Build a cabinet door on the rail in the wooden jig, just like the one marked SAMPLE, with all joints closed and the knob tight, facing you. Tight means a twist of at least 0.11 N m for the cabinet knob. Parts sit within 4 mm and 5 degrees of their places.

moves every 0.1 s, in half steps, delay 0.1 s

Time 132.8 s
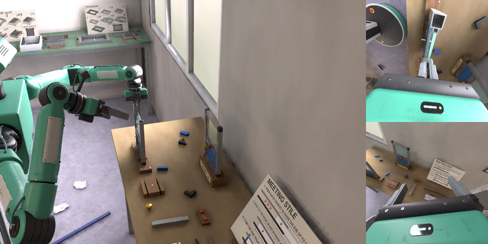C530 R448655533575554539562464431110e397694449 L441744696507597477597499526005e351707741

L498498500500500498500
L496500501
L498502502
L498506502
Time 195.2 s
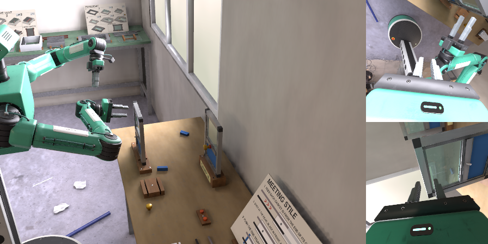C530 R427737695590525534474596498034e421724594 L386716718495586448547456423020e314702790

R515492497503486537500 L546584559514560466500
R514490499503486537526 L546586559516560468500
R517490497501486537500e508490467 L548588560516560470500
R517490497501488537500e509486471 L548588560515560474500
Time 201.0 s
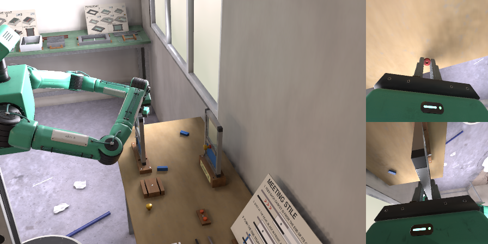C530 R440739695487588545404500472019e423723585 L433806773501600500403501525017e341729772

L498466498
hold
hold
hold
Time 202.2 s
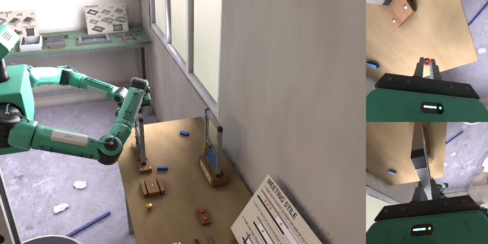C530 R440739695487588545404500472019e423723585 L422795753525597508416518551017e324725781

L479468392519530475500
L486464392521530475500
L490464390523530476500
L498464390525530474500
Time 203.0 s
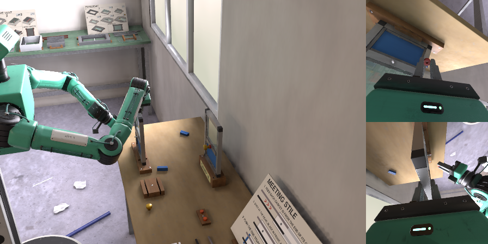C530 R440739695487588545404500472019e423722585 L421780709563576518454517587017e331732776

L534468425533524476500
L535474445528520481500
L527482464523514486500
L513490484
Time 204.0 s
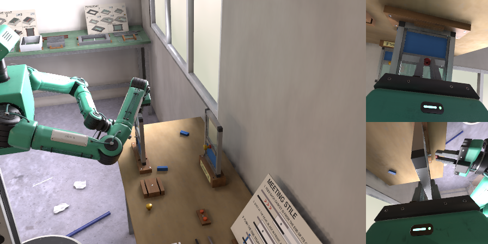C530 R440739694487588545404500472019e423723585 L429774694579557523472500596017e346736765

hold
L498498500
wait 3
L511502496500502500500
L521504494
L521504496498502500500
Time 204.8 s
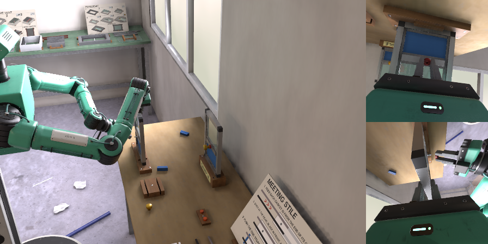C530 R440739694487588545404500472019e423723585 L430774694579557523472500596017e346735765

L514500499
L510498502
L506498501
L504502499500500498500
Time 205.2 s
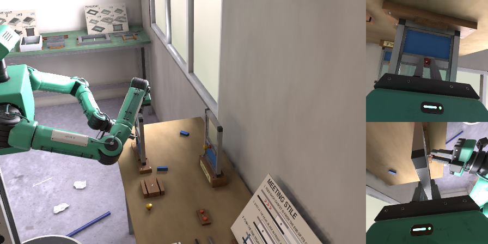C530 R440739694487588545404500472019e423722585 L434775694579558522473501596017e347735764

L502504498503500496500
L500504498503500493500
L500504498505500487500
L500504500506500481500
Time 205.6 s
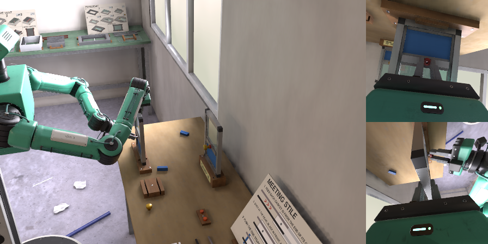C530 R440739694487588545404500472019e423722585 L434776694581555522473500596017e347736764

L500504500507500475500
L500502500509500471500
L500502500510500469500
L500502500510500469500
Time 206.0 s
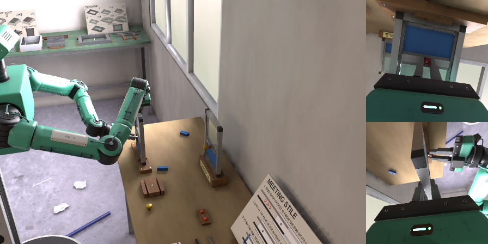C530 R440739694487588545404500472019e423723585 L435776694589538524473500596017e345740763

L500502500510500469500
L500502500510500469500
L500502500510500469500
L500502500507500475500
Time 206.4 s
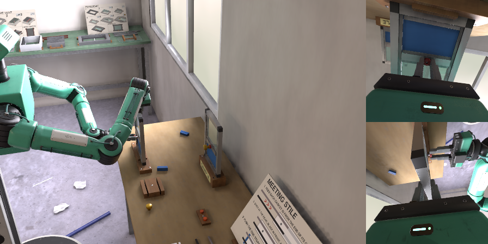C530 R440739694487588545404500472019e423723585 L435776694595515526473500596017e343745761

L500502498506500481500
L500502498504500489500
hold
hold
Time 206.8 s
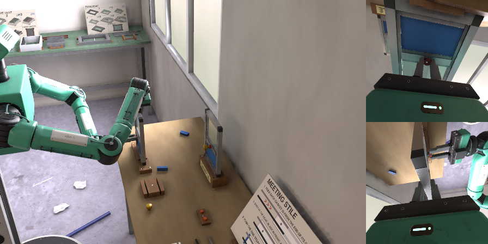C530 R440739695487588545404500472019e423723585 L436776694596499527473500596017e342748759

L504502501
L509502504
L515502505
L515502505
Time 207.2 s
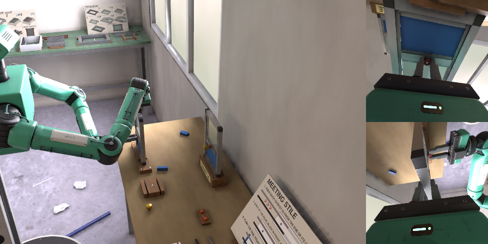C530 R440739694487588545404500473019e423723585 L436776694596499526474500596017e343748759

hold
hold
hold
L502504500
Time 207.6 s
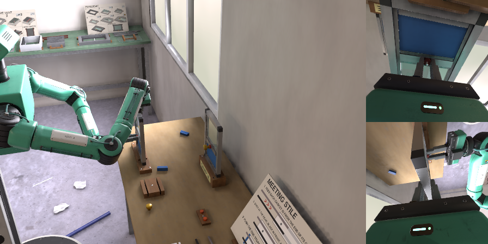C530 R440739694487588545404500473019e423723585 L438775695596499527473500596017e343747758

L504504501e508494499
L504504501
hold
hold
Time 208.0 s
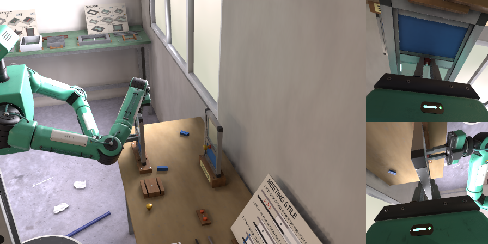C530 R440739694488588545404501472019e423723585 L439775695596499527473500596017e344747758

R498498498 L500504500
R498498498500500500521 L498504500500500502516
hold
L498500500500500502500
hold
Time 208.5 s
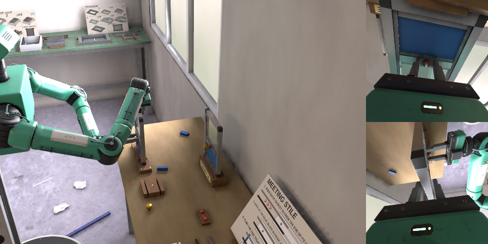C530 R441739694488588545404501472040e423723585 L439776695596499527473500596033e344747758

R496492497 L493496497
R499472496 L473498491
R499448494 L454494485498500500500
R501432484 L452474487489502502500
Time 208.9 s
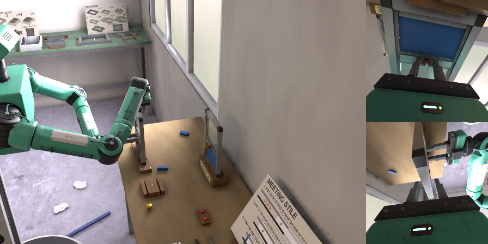C530 R441737694488588545404500472040e423722585 L437776695596500526474500596033e343747759

R502436468498496498500 L465448489480506507500
R512464437494482491500 L485422495469508513500e493460535
R517498410489470484500 L500406498461508515500e499448540
R521518390487464481500 L510400502454508518500e499444538
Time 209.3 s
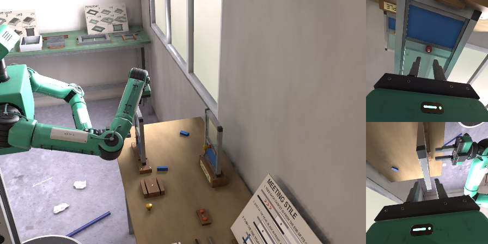C530 R442726688488590543405503468040e425715582 L429767693597508523477512597033e339744764

R520522384487464481510 L510404502452506517500e498448534
R519524386489468484500 L509412504454504520500e501450529
R519526388488470486500 L509420506453504522500e502450525
R519532390488472490500 L509430506455502522500e504450521
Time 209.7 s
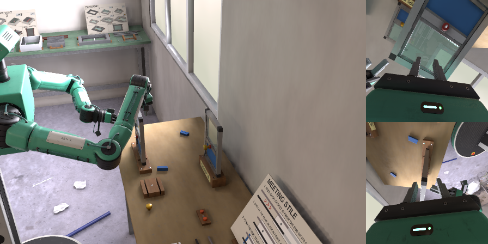C530 R447730665492594532417511445050e426715565 L432747694595527512477540589033e339733771

R518538391488472490500 L509438506455498522527
R518544393488472490500 L509446506457496524500
R517550395487474492500 L507450505456496526500
R517556399489474492500e477504429 L507456505456494528500
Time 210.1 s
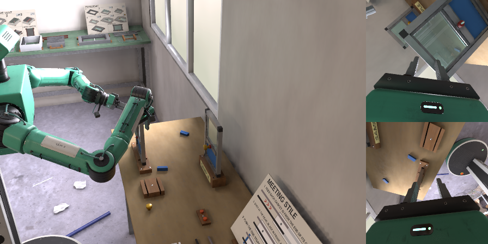C530 R451738642494597523432513428050e422717548 L434734695589545501468562572054e340724775

R516562405489474492500 L507462505458492529500
R515568409489476494500 L507468505460492529500
R514574415489476494500 L507474507460490531500
R515580421491476494500 L506480509462488531500
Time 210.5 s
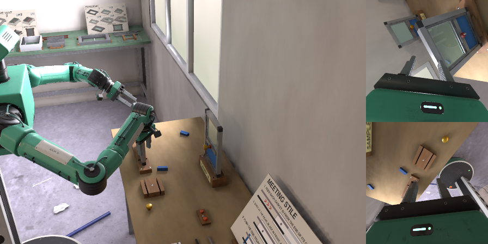C530 R455752622496599514447510416050e417718533 L436726696579561489451572549060e341718777

R512586427491478494500 L507484507463486534500
R510592435491480496500 L505488507465486534500
R509594441491480496500 L505492507467484535500
R510596449491480496500 L504496509469482537500
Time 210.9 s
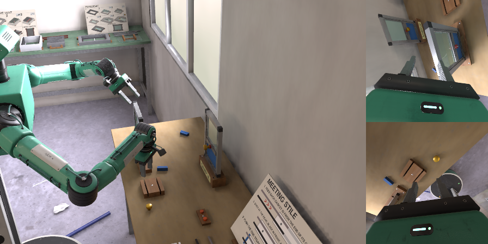C530 R458770607498600507462506408050e410722523 L437723698564574477430568524060e344715776

R506594454491482496500 L505500507470482539500
R504578466493486497500 L503502507473482538500
R502558476496490497500 L502506509474480540500
R500530488498494498500 L501508506476480540500
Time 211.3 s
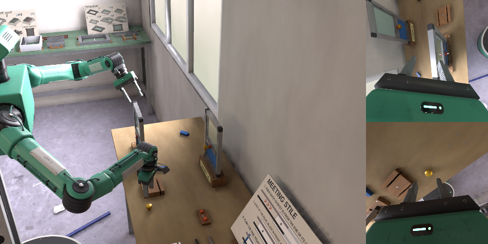C530 R460789598499600501474501403050e407727521 L439723700546583467413549501060e348715773

L501510506478480541500
L499512506482480541500
L497512506484480540500
L497510504488484532500e521494486
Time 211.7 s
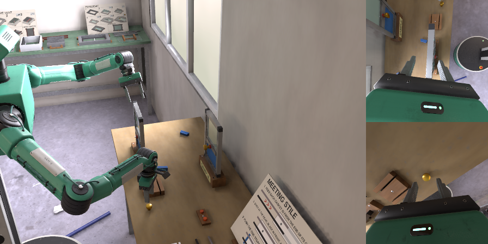C530 R460793596500600500476500403050e406728520 L440725701525588459404519482060e353715770

L497508504491488525500
hold
L496500499499498504500
hold
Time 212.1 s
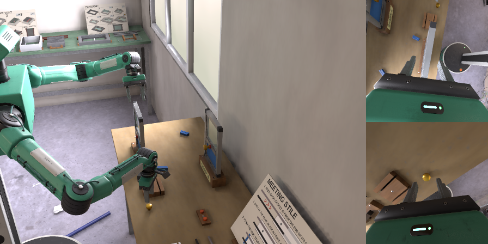C530 R460793596500600500476500403050e406728520 L440727702513588455404500473060e356714768

hold
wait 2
R498498502
R497498504
hold
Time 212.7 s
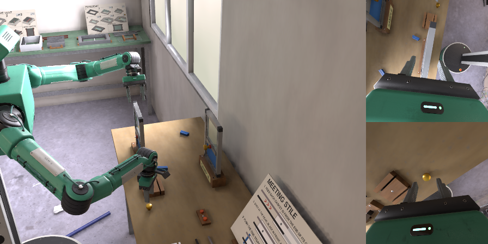C530 R460793596500600500476500403050e406728520 L440727702513588455404500473060e356714768

hold
hold
L497516493500500500490
L498532487500500500484
L499542484
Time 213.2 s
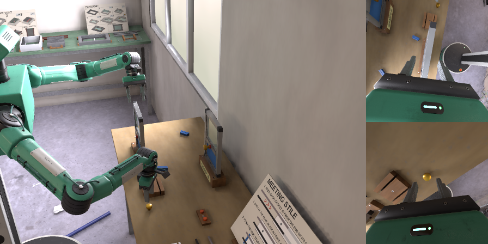C530 R460793597500600500476500403050e406728520 L440728701513588455404500472053e356714768

L498538487500502500500
L498534491
L496526497
L496514499
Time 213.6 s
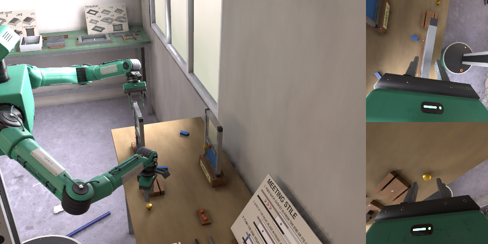C530 R460793597500600500476500403050e406728520 L440737698512588455404500473044e356719766

hold
hold
L498498500500500498460
L498498500500500498460
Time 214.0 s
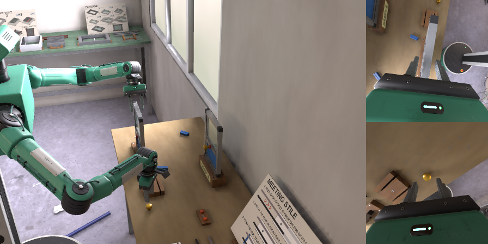C530 R460793597500600500476500403050e406728520 L440739698512588455404500473044e355720766

L498498502500500500471
hold
hold
hold
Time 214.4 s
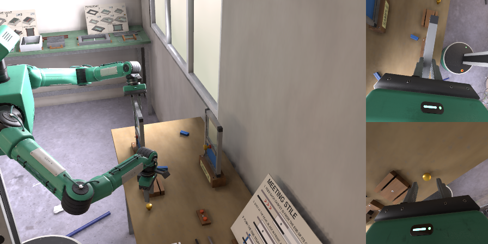C530 R460793597500600500476500403050e406728520 L440739699512588455404500473019e355720767

hold
hold
hold
hold
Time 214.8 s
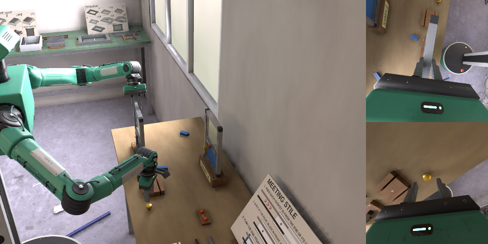C530 R460793597500600500476500403050e406728520 L440739698512588455404500473019e355720767

hold
hold
hold
R498516502
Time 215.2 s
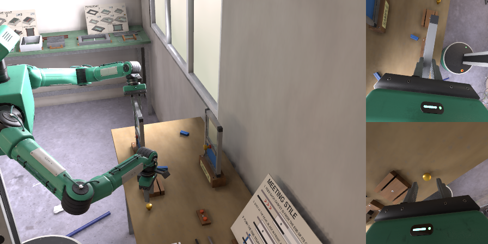C530 R460793597500600500476500403050e406728520 L440739698512588455404500473019e355720767

R495536503
R493546505
R495544503e501514514
R498540502e502510513
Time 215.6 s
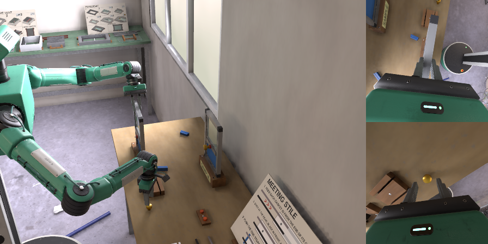C530 R460799597500600500476500403050e405731522 L440739698512588455404500473019e355720767

R498534500 L496498499
R498526500
R498520500
R498510500
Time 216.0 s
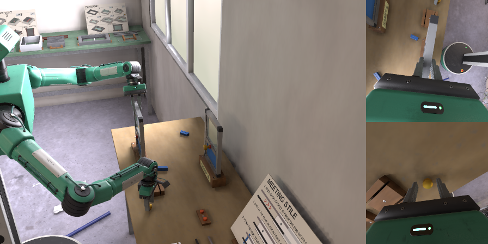C530 R460807597500600500476500403050e405733523 L440739698512588455404500473019e355719767

hold
hold
hold
R498498500500500500460
